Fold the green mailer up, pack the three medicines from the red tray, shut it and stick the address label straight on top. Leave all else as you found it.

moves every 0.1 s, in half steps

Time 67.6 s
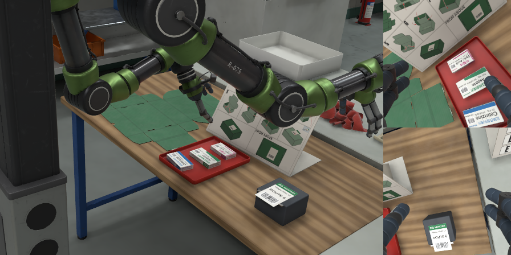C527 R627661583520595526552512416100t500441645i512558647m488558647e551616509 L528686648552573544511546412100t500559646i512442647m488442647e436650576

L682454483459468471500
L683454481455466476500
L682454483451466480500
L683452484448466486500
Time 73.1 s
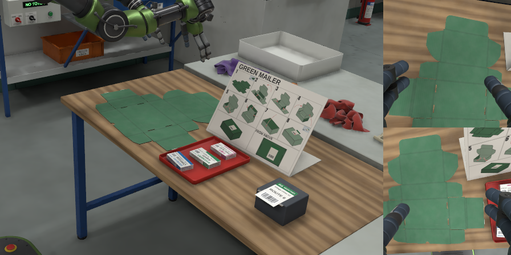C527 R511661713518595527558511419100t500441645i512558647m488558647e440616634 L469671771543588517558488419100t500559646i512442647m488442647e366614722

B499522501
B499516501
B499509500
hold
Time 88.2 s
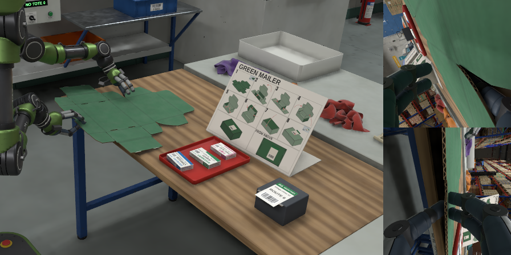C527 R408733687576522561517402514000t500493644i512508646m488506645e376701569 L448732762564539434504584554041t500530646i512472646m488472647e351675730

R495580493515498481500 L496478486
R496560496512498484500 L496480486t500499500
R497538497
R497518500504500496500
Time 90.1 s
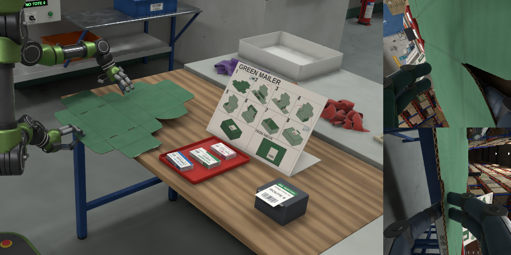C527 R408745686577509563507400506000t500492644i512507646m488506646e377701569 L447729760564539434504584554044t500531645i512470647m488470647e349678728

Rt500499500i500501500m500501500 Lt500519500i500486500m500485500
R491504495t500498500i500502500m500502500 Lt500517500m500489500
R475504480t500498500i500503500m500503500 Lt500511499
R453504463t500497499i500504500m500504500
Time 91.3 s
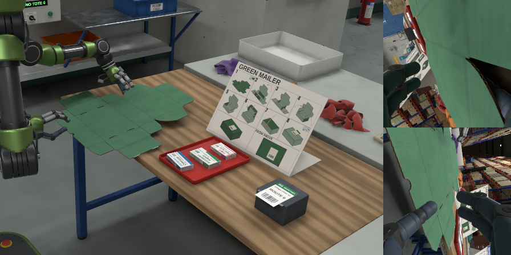C527 R396727677578514561520402496025t500478645i512521647m488521647e388698563 L447729760564539434504584554071t500545645i512457646m488457647e349678728

R547478558559522569500
R552488562564524576500
R553492564565526577500
R555492565567526578500
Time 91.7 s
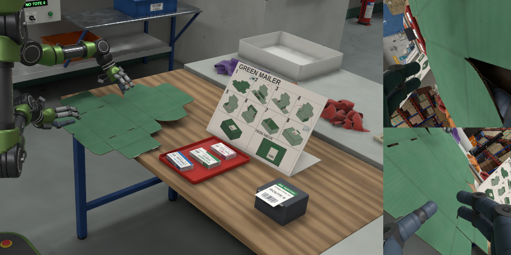C527 R403726687578526557553424463025t500478645i512521647m488521647e378699562 L447729760564539434504584554069t500543645i512457646m488457647e349678728

R559496569567526578500
R566500573564524576500
R585518582553520561500
R601538588539514543500 Lt500501500
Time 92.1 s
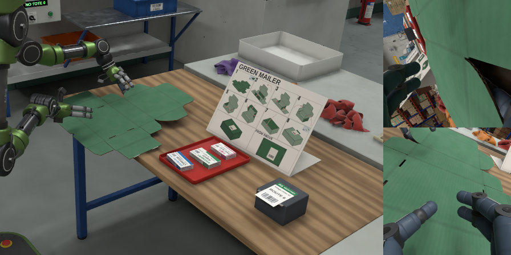C527 R414728699572538558569463438025t500478645i512521647m488521647e369701569 L447729760564539434504584554069t500543645i512457646m488457647e349678728

R598552580524510524500
R578558562
R547558537
R524554519
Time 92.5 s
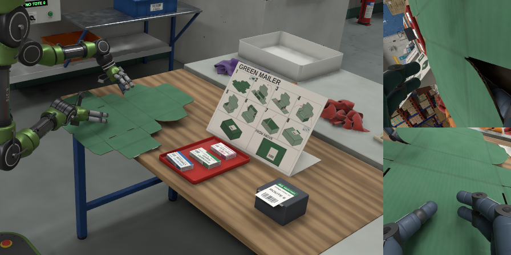C527 R425736709571539558569473433025t500478645i512521647m488521647e368704582 L447729760564539434504584554070t500544645i512457646m488457647e349678728

R509538505
hold
Rt500498501
R500516497t500497501
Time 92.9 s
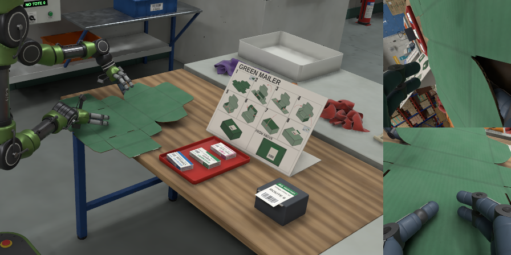C527 R426738709571538559569474433023t500480644i512521647m488521647e368704584 L447729760564539434504584554071t500545645i512457646m488457647e349677728

hold
Rt500496502
Rt500495502 L499494499500500497500t500498500
L492476491496500483500
Rt500494502 L483454482492500466500
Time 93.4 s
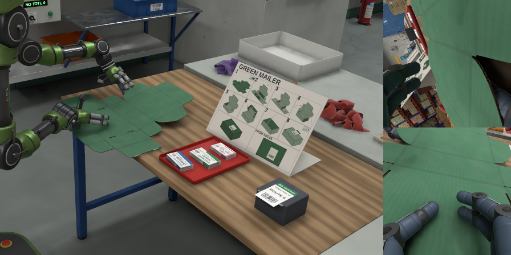C527 R426738710571538559569474433023t500481644i512521647m488521647e368704584 L447728760565538434506584554071t500545645i512457646m488457647e349678728

Rt500493503 L472436475493502454500
L460430470496504448500t500497500
Rt500492503 L450430466500506449500
Rt500491503 L443436462506506452500t500495500
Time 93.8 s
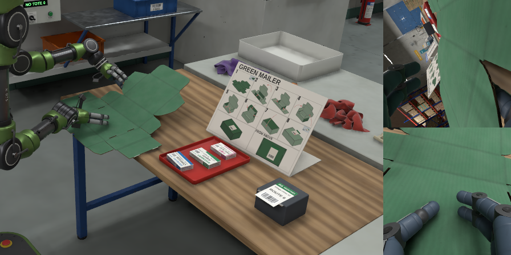C527 R426738709571537559569474433023t500481645i512521647m488521647e368704584 L442718756571520433527581552072t500546645i512457646m488457647e339687722

Rt500490503 L437444457509506454500
L432450453510506458500
Rt500489503 L428460449512506460500t500494500
Rt500489503 L426468447512506463500
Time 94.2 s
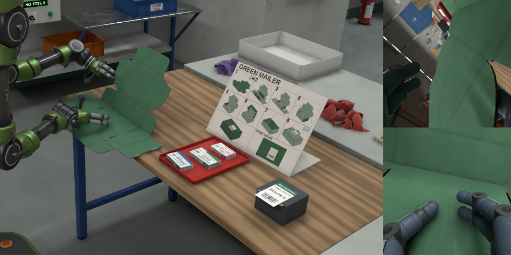C527 R426738709571537559569474433023t500481645i512521647m488521647e368704584 L433710750572508431545570555072t500546645i512457646m488457647e328696713

Rt500488503 L425480446512506465500t500494500
L423490445514508469500
Rt500488502 L423500445517510472500t500495500
L423510445521510473500
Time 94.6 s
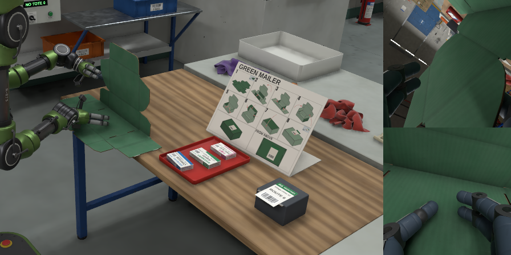C527 R426738709571538559569474433025t500479645i512521647m488521647e368704584 L421708741570501429558557558069t500543646i512457646m488457647e318701703

Rt500488502 L426520445527508476500
L429528444533506478500t500497500
Rt500488503 L433538446537502482500t500498500
L441542449539498484500
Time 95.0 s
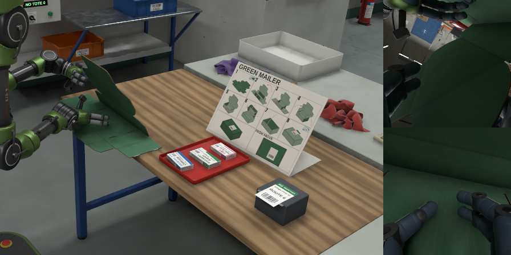C527 R426738709571538559569474433025t500479645i512521647m488521647e368704584 L410711733568505427566539564068t500542646i512457646m488457647e310704693

L458536463529496488500t500499500
Rt500487503
L490510491508498497500
Lt500499500
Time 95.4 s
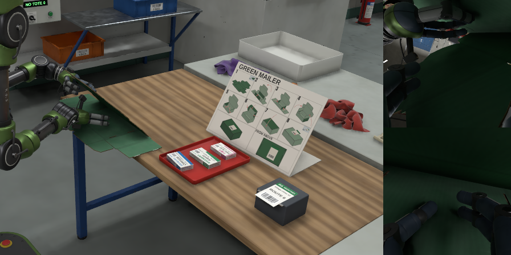C527 R426738709572538559569474433025t500478645i512521647m488521647e368704584 L405716728570511429566528570068t500542646i512457646m488457647e304705685

Lt500500499
Lt500501500
L504496504496500502500
L530476527478502510500
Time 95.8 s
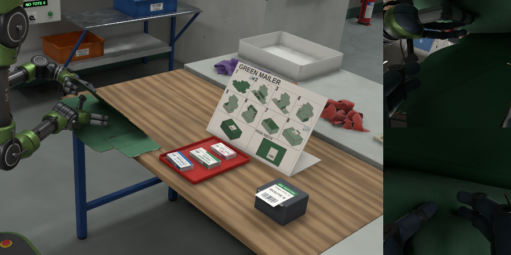C527 R426738709572538559569474433025t500478645i512521647m488521647e368704584 L405716728570511429566528570069t500544645i512457646m488457647e304705685

L561456552458504516500
L591448576448500526500
Rt500487503 L610456587449494533500
L620476591458490541500
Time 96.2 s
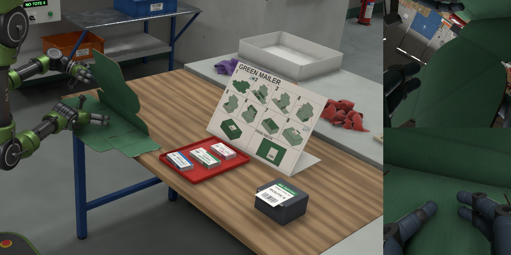C527 R426738709572538559569474433025t500478645i512521647m488521647e368704584 L418709739569501428561552560069t500544646i512457646m488457647e314703698

L624500589467488549500
L624528584473488557500
Rt500486502 L611548583475486561500t500501500
L557542589463474553500
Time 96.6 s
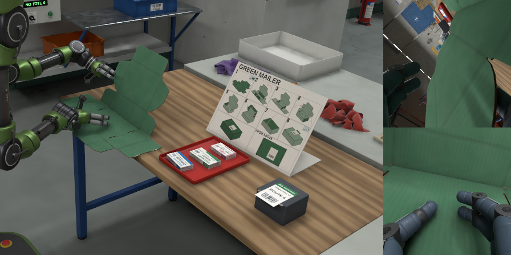C527 R426738709572538559569474433025t500478645i512521647m488521647e368704584 L436713752572509431540575552070t500544646i512457646m488457647e330694715

R494510497494498500500 L491526597451456540500
R481484485490496496500 L421510579443444524500
R463458469485494489500 L377498551443442513500
R438450458470480470500 L365494497440448508500
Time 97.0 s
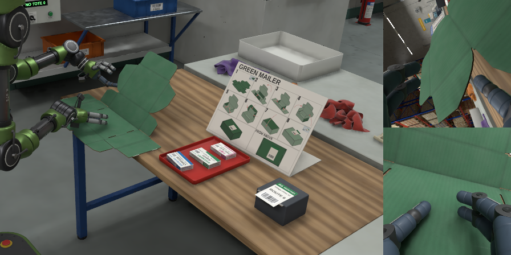C527 R423736707571539559570470435036t500467647i512521647m488521647e368704582 L426715764587503451516592535070t500544646i512457646m488457647e327695716

R424450450458468454500t500499500 L375490450438454503500
R415464448446456441500t500509499 L403490413441466500500
R415476448440450435500t500511498 L431490400445472502500
R417484452437448433500t500509499 L460492419444466509500
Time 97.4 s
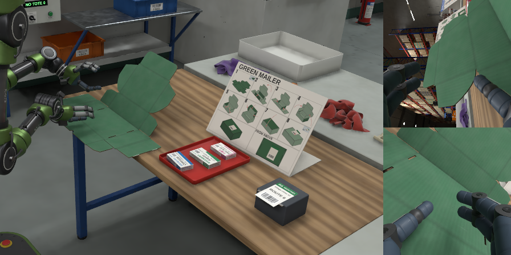C527 R411730700568534565567435464029t500474646i512521647m488521647e368702573 L412713753595492470511599508070t500544646i512457646m488457647e312703698

R418488454437446433500t500505499 L480494444436454518500
R417488455437446433500 L492494466429444525500
R418492456438448434500 L497494479425436530500
R424522459443452438500 L499494483424434531500
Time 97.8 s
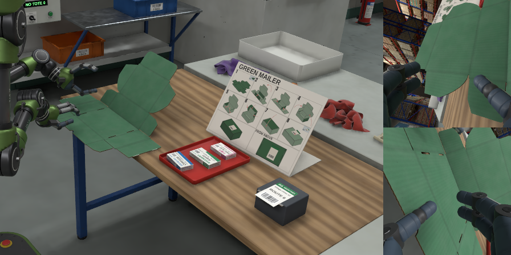C527 R398729693561533572542410506026t500478646i512521647m488521647e373701568 L411713748600499500501596474070t500544646i512457646m488457647e304705685

R437554465452460446500 L499494486424432534500
R458572475467472462500 L501494487424432534500
R477572487 L501494487424432534500
R490550493 L502494489422432533500
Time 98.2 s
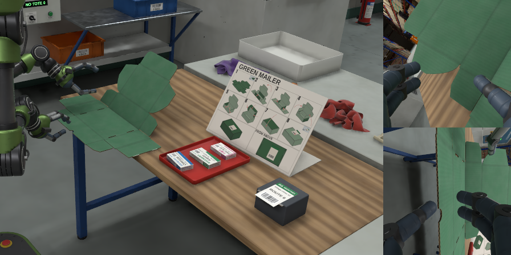C527 R392738689556534575521406526026t500478646i512521647m488521647e379700567 L411712747592522531502579438070t500544646i512457646m488457647e301706681

R496530499 L502492489422432533500
L504492490422432533500
R499504499 L506492484424434534500
L522488463425444530500
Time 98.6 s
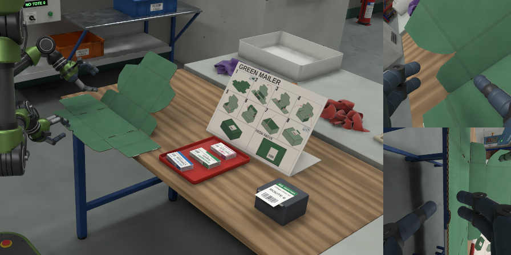C527 R391741689556534576520406527026t500478646i512521647m488521647e379700567 L412712746573552545517550415070t500544646i512457646m488457647e305705684

L543482434429454525500
L567478404432464522500
L581484385436468523500
L579524391438468533500
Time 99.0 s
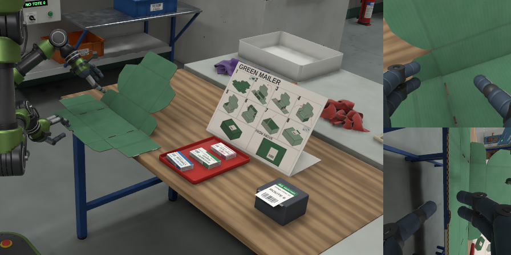C527 R391741689556534575520406527026t500478646i512521647m488521647e379700567 L422710732556574536532521407070t500544646i512457646m488457647e316704690

L567570410439464542500
L545606444439456553500
L525618472441450557500
L512612489449452557500
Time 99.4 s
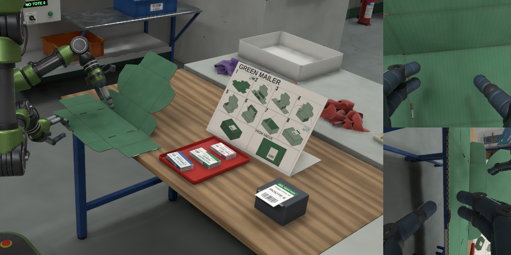C527 R392741689556534575521406527026t500478646i512521647m488521647e379700567 L429725723528594518549502413070t500544646i512457646m488457647e329701694

L505600497460458548500
L501582499475472534500
L499564499
L497542500
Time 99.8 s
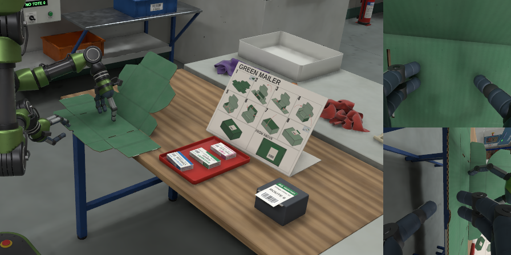C527 R392741689556534575521406527026t500478646i512521647m488521647e379700567 L429738723508599507562500421070t500544646i512457646m488457646e336697697

hold
hold
hold
hold
hold
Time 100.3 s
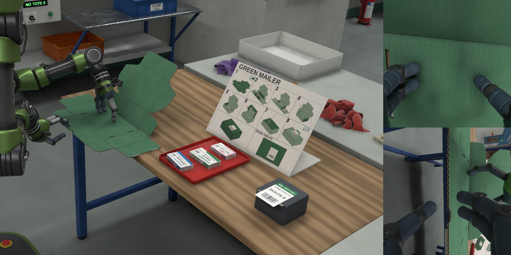C527 R391741689556534576520406527026t500478646i512521647m488521647e379700567 L429738723507599507562501422070t500544645i512457646m488457646e337697698

L496516499m500500502
hold
R500500503 Lt500499500
hold
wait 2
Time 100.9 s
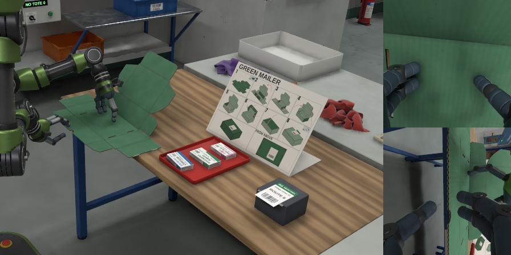C527 R391741689556534576520406527026t500478646i512521647m488521647e379701568 L429738723507599507562501422070t500544645i512457646m488457646e337697698

R522498520 Lm500501502
R542496537499500501500 Lt500500501
R548476543495500503500
R540454536491500508500 Lm500501502
